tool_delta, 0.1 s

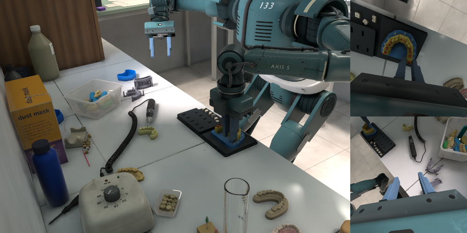R -76 373 1132, -1 77 -63, -100 0 1, 50. L 119 466 712, 1 100 0, 59 0 -81, 15. Base. Camera 515, -3 49 87, 100 6 0

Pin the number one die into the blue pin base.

R500500500 L500500505500500500485
